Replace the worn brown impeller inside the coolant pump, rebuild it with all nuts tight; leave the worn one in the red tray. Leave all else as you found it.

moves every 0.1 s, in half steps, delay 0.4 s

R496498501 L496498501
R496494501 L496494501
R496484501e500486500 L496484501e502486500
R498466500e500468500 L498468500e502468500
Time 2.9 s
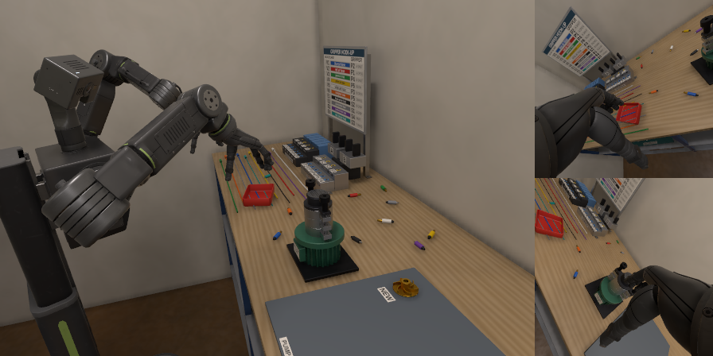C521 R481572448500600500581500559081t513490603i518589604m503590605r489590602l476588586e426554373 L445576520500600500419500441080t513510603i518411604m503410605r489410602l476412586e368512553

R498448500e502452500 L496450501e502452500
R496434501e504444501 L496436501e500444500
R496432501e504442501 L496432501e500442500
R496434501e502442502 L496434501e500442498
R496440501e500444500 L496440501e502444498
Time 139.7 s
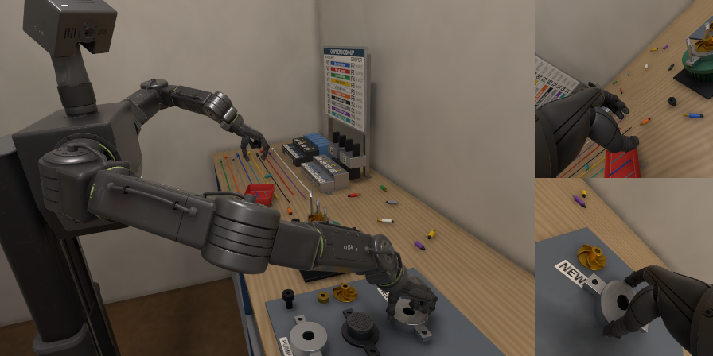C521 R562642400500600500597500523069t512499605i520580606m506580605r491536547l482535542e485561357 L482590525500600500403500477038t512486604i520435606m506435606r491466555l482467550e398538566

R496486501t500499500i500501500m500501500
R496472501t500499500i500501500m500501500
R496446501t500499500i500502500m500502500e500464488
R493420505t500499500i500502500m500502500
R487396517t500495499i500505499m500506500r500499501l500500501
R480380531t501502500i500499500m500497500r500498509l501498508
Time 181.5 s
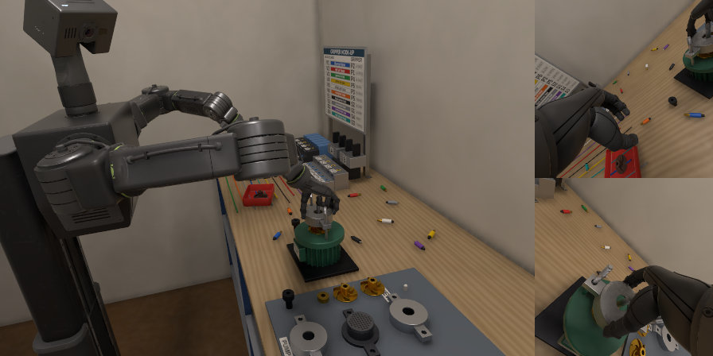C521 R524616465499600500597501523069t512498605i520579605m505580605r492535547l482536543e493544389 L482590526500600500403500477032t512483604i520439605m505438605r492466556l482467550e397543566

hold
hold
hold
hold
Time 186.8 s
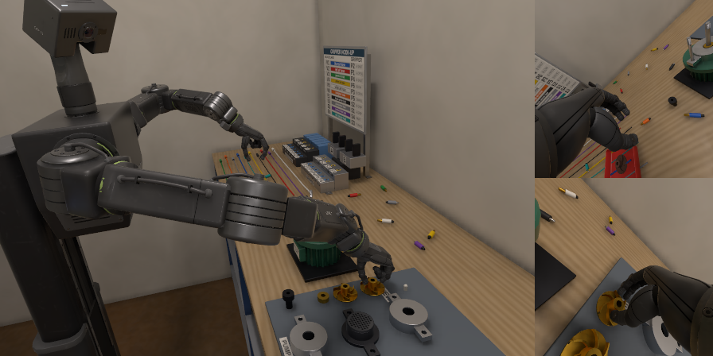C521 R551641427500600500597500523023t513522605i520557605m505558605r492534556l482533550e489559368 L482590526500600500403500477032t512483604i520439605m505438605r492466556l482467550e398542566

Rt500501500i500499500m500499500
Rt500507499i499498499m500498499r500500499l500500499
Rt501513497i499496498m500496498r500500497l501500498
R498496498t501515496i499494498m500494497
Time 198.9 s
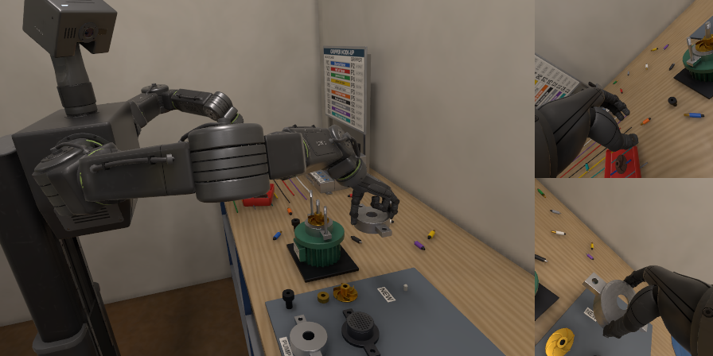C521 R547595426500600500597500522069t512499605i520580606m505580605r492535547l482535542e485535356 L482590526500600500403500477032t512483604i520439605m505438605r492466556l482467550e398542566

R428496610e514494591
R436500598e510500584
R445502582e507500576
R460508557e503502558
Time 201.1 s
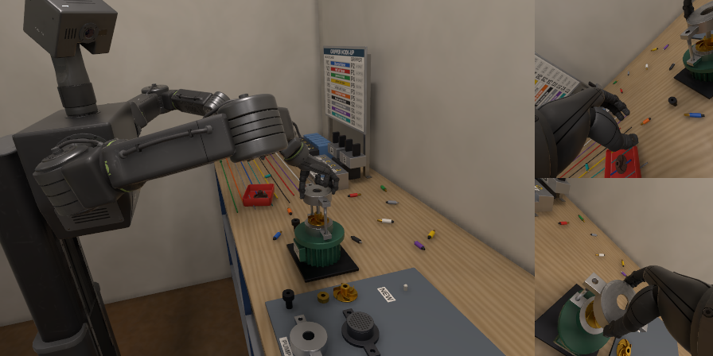C521 R524598465500600500597500524069t512499605i520580606m505580605r492535547l482535542e491533386 L482590526500600500403500477032t512483604i520439605m505438605r492466556l482467550e398542566

hold
R498504498
R497516496
R497536496
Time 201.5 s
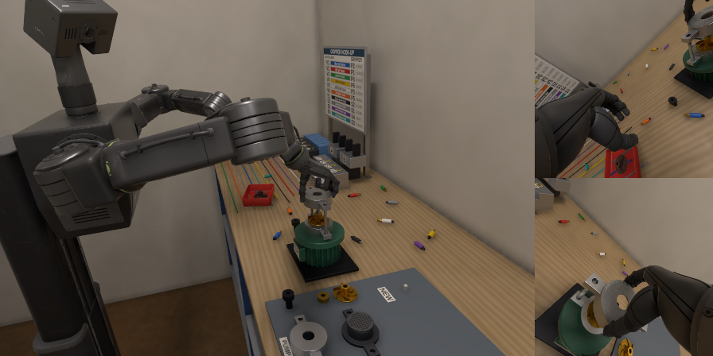C521 R524600465500600500597500524069t512499605i520580606m505580605r492535547l482535542e491534386 L482590526500600500403500477032t512483604i520439605m505438605r492466556l482467550e398542566

R497552496
R497560496e504534511
R498556498e504534509
R498542498e502522510
R497526496
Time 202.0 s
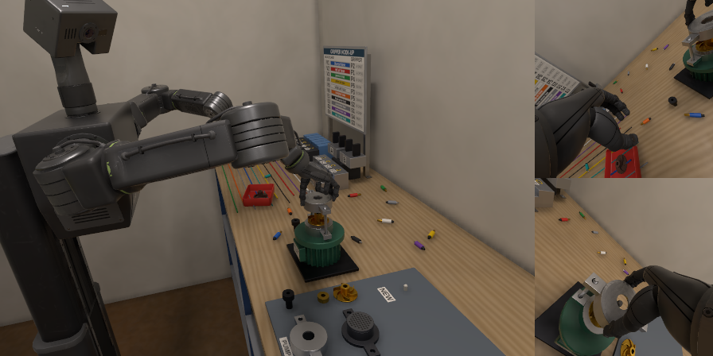C521 R524604465500600500597500523069t512499605i520580606m505580605r492535547l482535542e492535387 L482590526500600500403500477032t512483604i520439605m505438605r492466556l482467550e398542566

R497514496
hold
hold
hold
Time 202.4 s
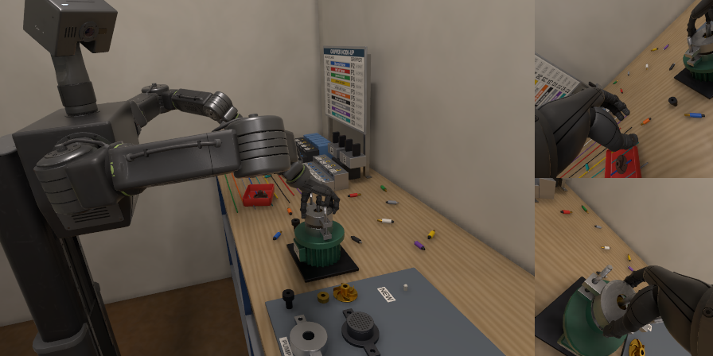C521 R524613465500600500597500524069t512499605i520580606m505580605r492535547l482535542e492541388 L482590526500600500403500477032t512483604i520439605m505438605r492466556l482467550e398542566

hold
Rt499521500i500490501m500488499r500501500
R498492498t500507501i500497501m500496500r500501500
R497484496t500499500i500501500m500501500r500499500
R497472496t500499500i500501500m500501500r500499500
R497452496t500499500i500502500m500502500
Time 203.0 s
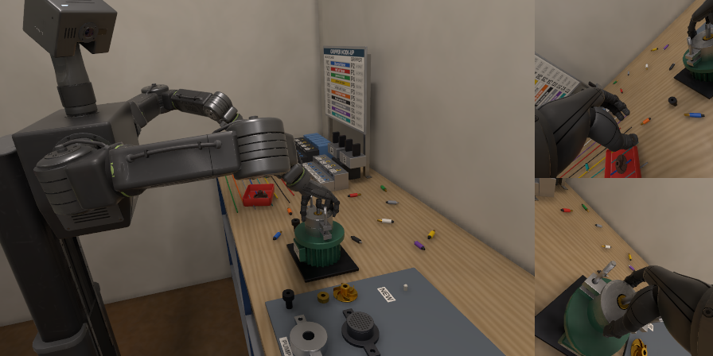C521 R524614465500600500597500523069t512499605i520580606m505580605r492535547l482535542e493542389 L482590526500600500403500477032t512483604i520439605m505438605r492466556l482467550e398542566

R497434496t500499500i500502500m500502500
R499418496t500495499i500505499m500506500r500500501l500499501e494454489
R500414492t501502500i500499500m500497500r500499508l501497508e493452483
R504426471t501509500i500491500m500490500r500499508e492456469
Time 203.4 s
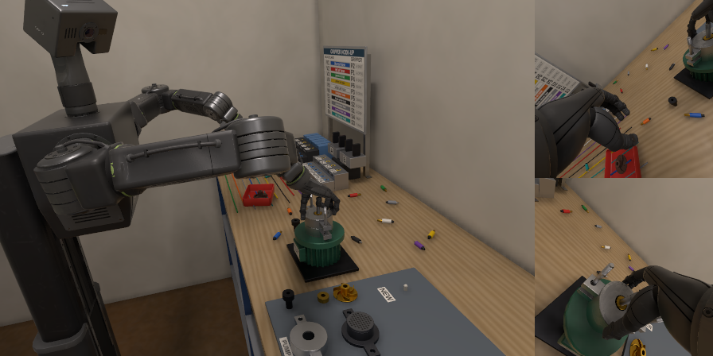C521 R524613465500600500597500524073t512496605i520582606m506582605r492535547l482535542e492541388 L482590526500600500403500477032t512483604i520439605m505438605r492466556l482467550e398542566

R512446445t500513500i500487500m500488500
R521468412t500512500i500489500m500488500
R527484389t500512500i500489500m500488500
R530504374t500507500m500492500e480502390
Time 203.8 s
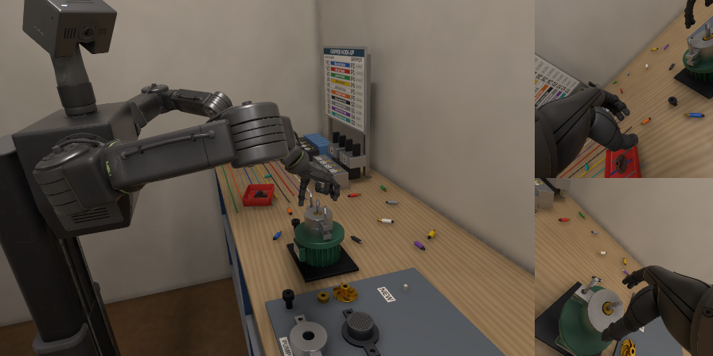C521 R524601465500600500597500523078t512494604i520585605m506585605r492534549l482534545e492534386 L482590526500600500403500477032t512483604i520439605m505438605r492466556l482467550e398542566

R530522372t500508499i500497499m500498499l500500499e477512394
R528550382500500500500t499500500i500498500m500498500l500501500e478526409
R523574398t500501500e481540424
R519598419t501508499i500494500m500494499r500500499l500500499e490556451
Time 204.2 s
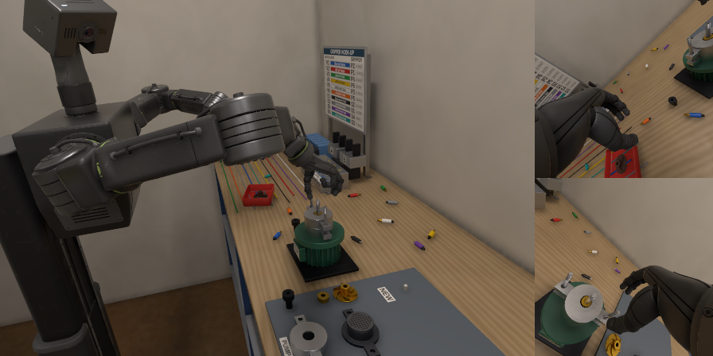C521 R528594451500600500597500524043t513511605i520568606m506567605r492534555l482532550e489531370 L482590526500600500403500477032t512483604i520439605m505438605r492466556l482467550e398542566

R514614436t500501500i500498500m500498500r500500501l500499500e496560470
R509624453t500505499i500497499m500497499r499500500e502564487
R506628466t500498501i500499500m500500501r500500501l500500501e507568503
R502616477e506566511
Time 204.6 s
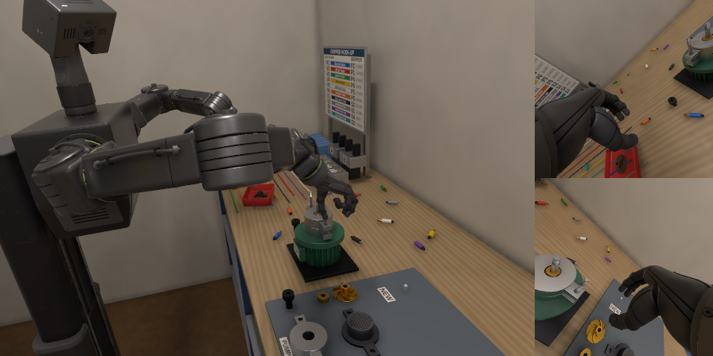C521 R532603432500600500597500524037t512515604i520565606m506564605r492534555l482533550e486536356 L482590526500600500403500477032t512483604i520439605m505438605r492466556l482467550e398542566

R499600486e504560511
R498574492e505546515
R499550496i500501500
R498526498
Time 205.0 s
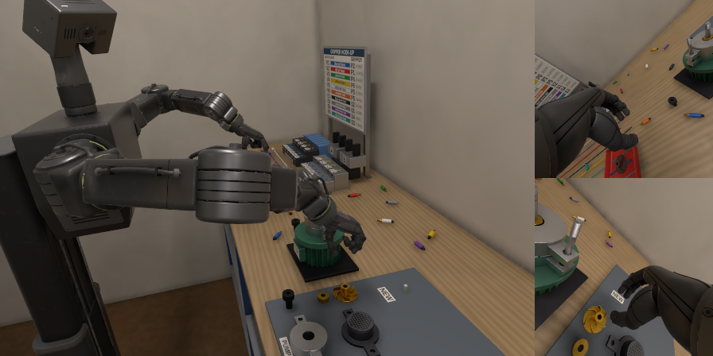C521 R534620425500600500597500524030t513519604i520561605m506561605r491534555l482532550e486544355 L482590526500600500403500477032t512483604i520439605m505438605r492466556l482467550e398542566

hold
hold
hold
hold
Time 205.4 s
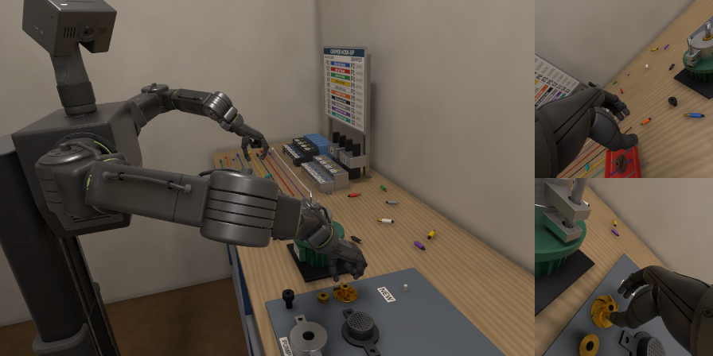C521 R534634423500600500597500524032t513517605i520561605m506561606r492534556l482533551e486552357 L482590526500600500403500477032t512483604i520439605m505438605r492466556l482467550e398542566

R498504498
R498512498
R498522498
R498526498t500504500i500497500m500497500
R500524498t500506500i500495500m500494500
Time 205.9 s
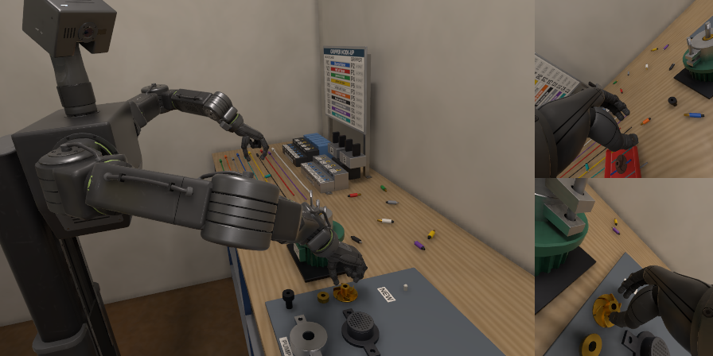C521 R534636423500600500597500524032t513517605i520562605m506561606r492534556l482533551e486553357 L482590526500600500403500477032t512483604i520439605m505438605r492466556l482467550e398542566

R498520498t500506500i500495500
Rt500506500i500495500m500494500
Rt500505500i500495500m500494500
Rt500501500i500495500m500494500
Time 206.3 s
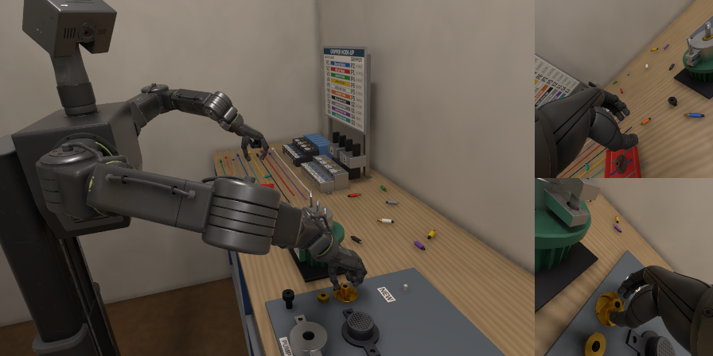C521 R534640423500600500597500524027t513520605i520559605m506559606r492534556l482533551e487556358 L482590526500600500403500477032t512483604i520439605m505438605r492466556l482467550e398542566

Rt500500499i500495500m500495499
Ri500495500m500499499
Rt500508498i500499499m500497498r500500499l500500499
R498500498t501514497i499498499m499495498r500500498l500500498
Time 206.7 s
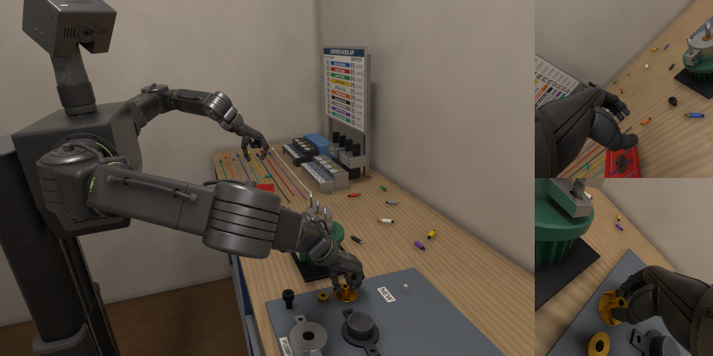C521 R534641423500600500597500524017t513524605i520553605m506552606r492534556l482533551e487557358 L482590526500600500403500477032t512483604i520439605m505438605r492466556l482467550e398542566

Rt501515497i499497499m499494498r500500497l501500498
R498494498t501513497i499496499l501500498
R500486498t501511497i499495498m500493497r500500498l501501498
R500470498i499494498r500500498l501500498
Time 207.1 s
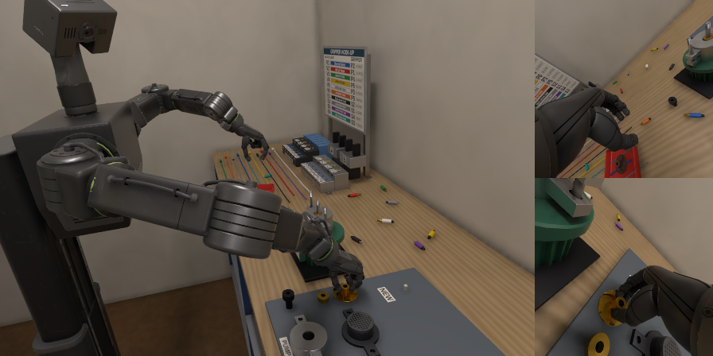C521 R534641423500600500597500524015t513524604i520551605m506551605r492534555l482533550e487557358 L482590526500600500403500477032t512483604i520439605m505438605r492466556l482467550e398542566

R500450498r500500498l500500498e501468494
R496424501e500450490
R495400505t500512496r500500498l500500498
R494382509t500514496i499494498m500492497r500500498
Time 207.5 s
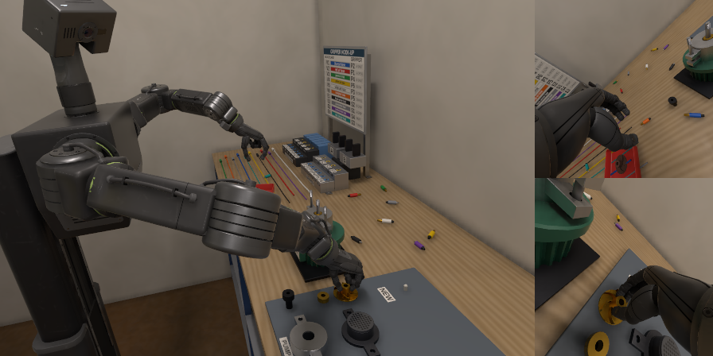C521 R534640423500600500597500524014t513526605i520552605m505552606r492534552l483533547e486556358 L482590526500600500403500477032t512483604i520439605m505438605r492466556l482467550e398542566

R493370516t500515496i499493498r500500498l500501498
R492368524t501516495m500491496r499501498e496432501
R490368533e498432513
R485374550m499491496l500501499e504434530
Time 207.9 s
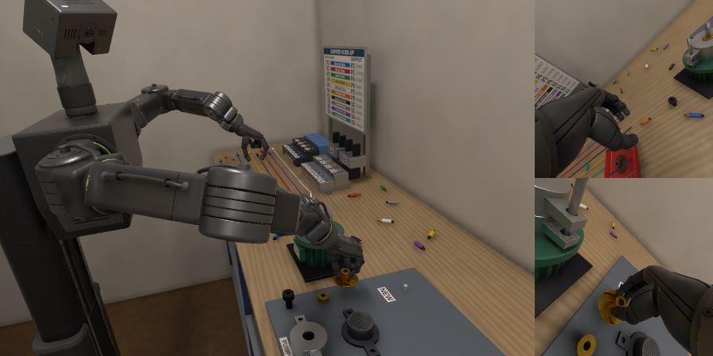C521 R534628424501600500597499524014t513526605i520552605m505551606r492534550l482533545e486550356 L482590526500600500403500477032t512483604i520439605m505438605r492466556l482467550e398542566

R481384567r500501499e506438542
R475408589500502500500e515452568
R470434606e521466588
R468462618e523476608
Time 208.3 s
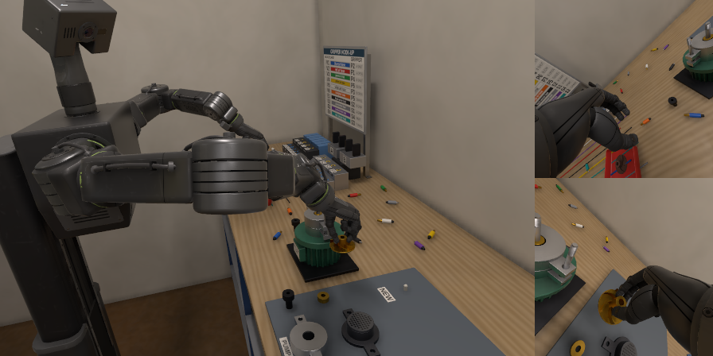C521 R533605429501600500597499524013t513526605i520552605m506552606r491535548l482534543e485536355 L482590526500600500403500477032t512483604i520439605m505438605r492466556l482467550e398542566

R467482623
R469496612
R472504595
R479508567
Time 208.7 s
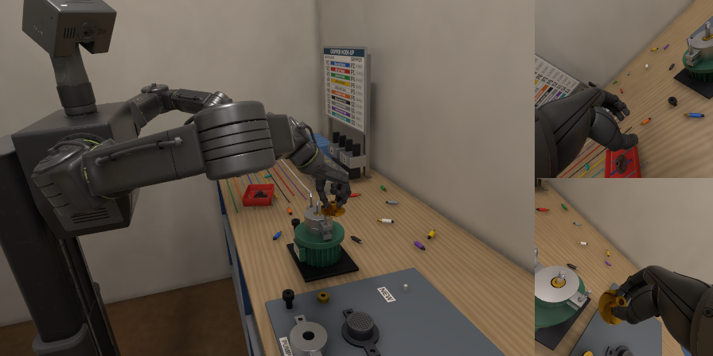C521 R530593442500600500597500523013t513526605i520552605m505551606r492535547l482535543e487530363 L482590526500600500403500477032t512483604i520439605m505438605r492466556l482467550e398542566

R486510542
R491508518
hold
hold
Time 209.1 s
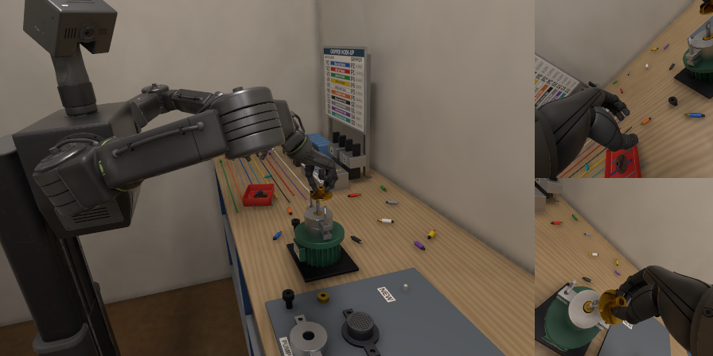C521 R525592462500600500597500523013t513526605i520552605m505551606r492535547l482535543e491529383 L482590526500600500403500477032t512483604i520439605m505438605r492466556l482467550e398542566

R498500498t501515495i498492497r500501499
hold
hold
hold
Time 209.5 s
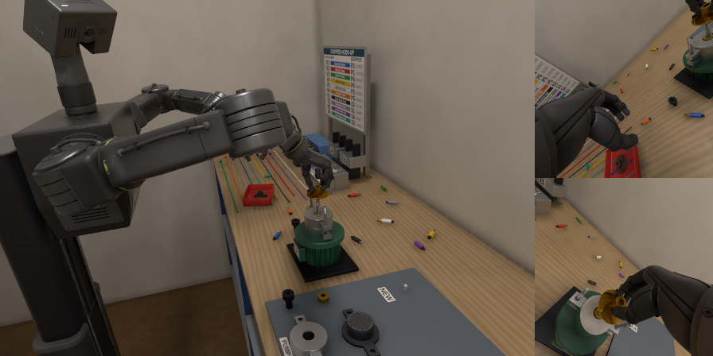C521 R524594465501600500597499523013t513526605i520552605m505551606r492535547l482535543e491530386 L482590526500600500403500477032t512483604i520439605m505438605r492466556l482467550e398542566

hold
R499498494
hold
hold
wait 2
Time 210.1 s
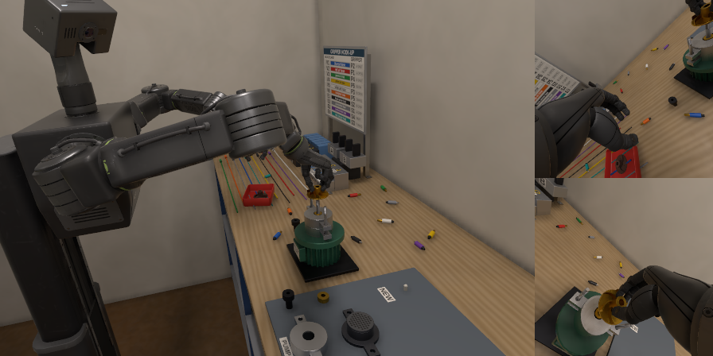C521 R524594465501600500597499523013t513526605i520551605m505551606r492536547l482535543e491530386 L482590526500600500403500477032t512483604i520439605m505438605r492466556l482467550e398542566

R497502496
R495506497
R495514497
R495518497
R497524496e502508508
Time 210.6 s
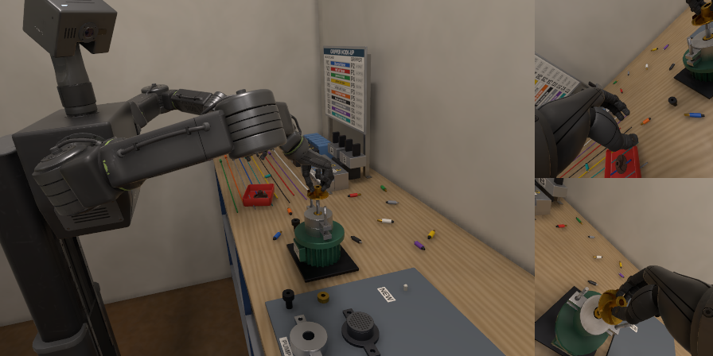C521 R525594465501600500597499523013t513526605i520551605m505551606r492536547l482535543e491530386 L482590526500600500403500477032t512483604i520439605m505438605r492466556l482467550e398542566

R497530496
R500542498
R498550498
R497546496
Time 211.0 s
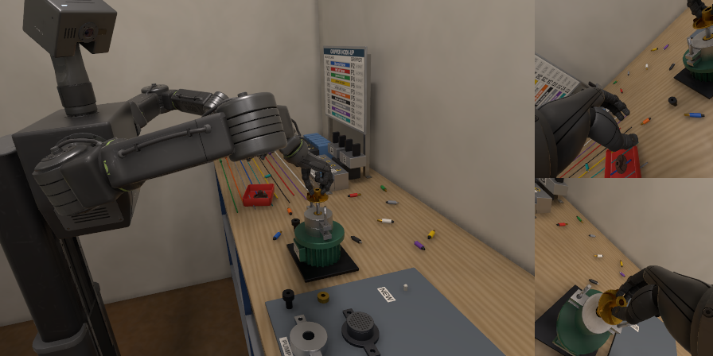C521 R524596464500600500597500523013t513526605i520551605m505551606r492536547l482535543e491532386 L482590526500600500403500477032t512483604i520439605m505438605r492466556l482467550e398542566

R497532496
R497516496
hold
hold
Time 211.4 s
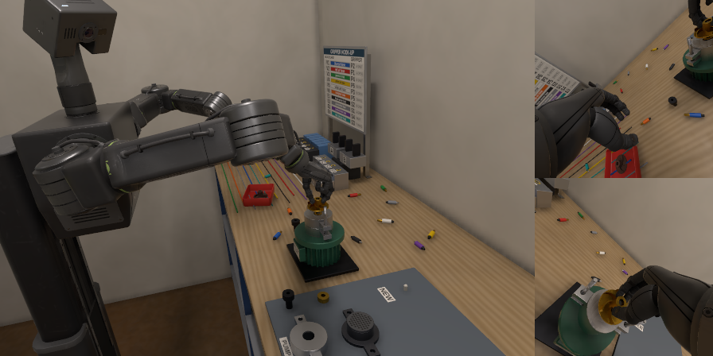C521 R524604465500600500597500523013t513526605i520551605m505551606r492536547l482535543e492536387 L482590526500600500403500477032t512483604i520439605m505438605r492466556l482467550e398542566

hold
Rt500508498i499496499m500496499
R499494496t500499500i500499500m500499500
R499484496i500501500m500501500
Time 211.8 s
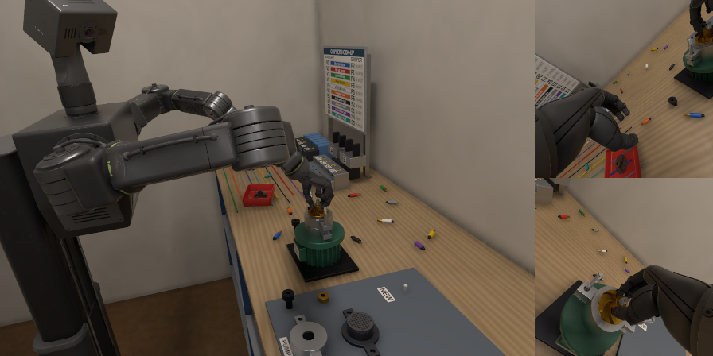C521 R524607465501600500597499523013t513526605i520552605m505551606r492536547l482535543e492537387 L482590526500600500403500477032t512483604i520439605m505438605r492466556l482467550e398542566

R497474496t500499500i500501500m500502500
R497454496t500499500i500502500
R496440491t500498500i500503500m500503500e494464489
R494438469t500492500i500508500m500509500r500499503l500500502
R488450441t500488500i500513500m500513500l500499503
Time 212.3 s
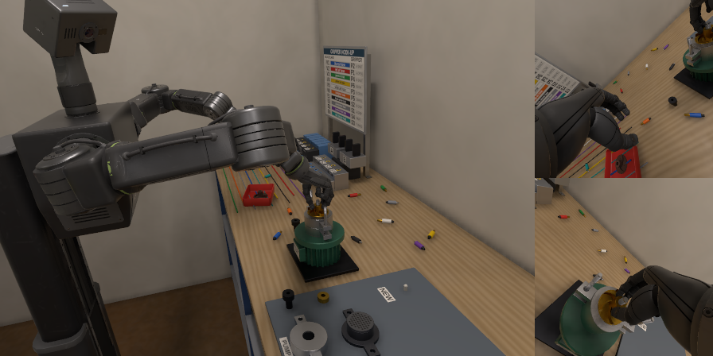C521 R524606464501600500597499523017t513524605i520553606m505552606r492536547l482535543e492536387 L482590526500600500403500477032t512483604i520439605m505438605r492466556l482467550e398542566

R482468408t500484499i500516499m500516499r500498506l500499505
R476484380t500483499i500517499m500517499r500499503l500499504
R473496365t500482500i500518500m500517499e471492373
R472504357t500483499i500514500m500517500r500500502e462500367
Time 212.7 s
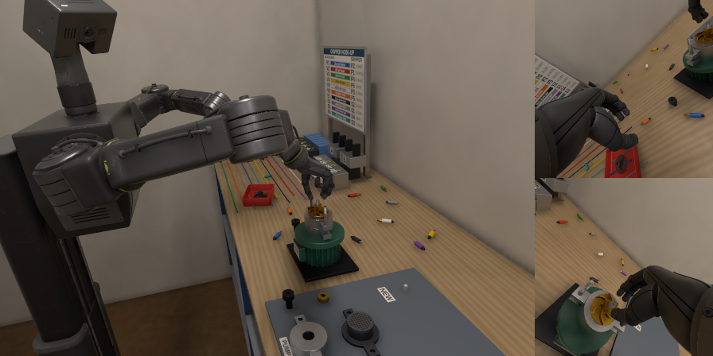C521 R524598463501600500597499523023t513521605i520557606m505557606r492536547l482535543e491532385 L482590526500600500403500477032t512483604i520439605m505438605r492466556l482467550e398542566

R472512357498500502500i500509500m500512500l500500501e452504369
R472520359i500505499
R473530361r500500502
R473540365l501500501
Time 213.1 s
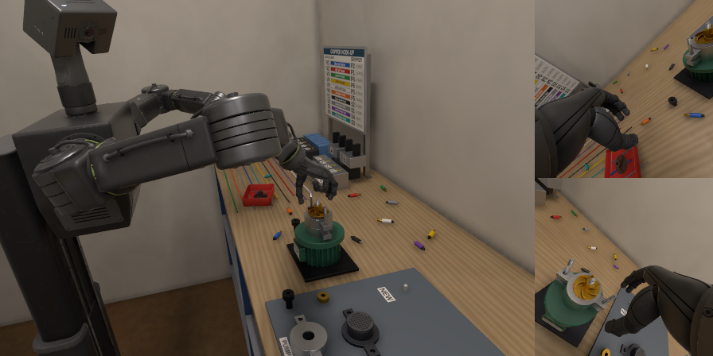C521 R521594447501600501597499523066t513501605i520579605m505578605r492534552l482533548e488529368 L482590526500600500403500477032t512483604i520439605m505438605r492466556l482467550e398542566

R472554369
R474566377
R476582387
R478594398
